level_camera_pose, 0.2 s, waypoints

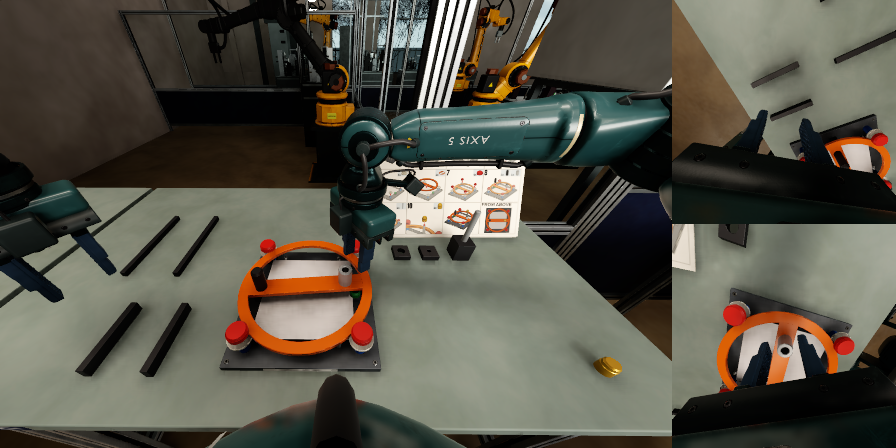R 37 295 284, 0 100 0, 49 0 -87, 38. L -348 246 196, 0 100 0, 61 0 79, 46. Base. Head 0 38. Camera 1264, 0 61 79, 100 0 0
R509574321500600500549500413038 L413561299500600500561500579046 B500500500 E500500

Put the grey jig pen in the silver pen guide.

R520571326500600500549500413038
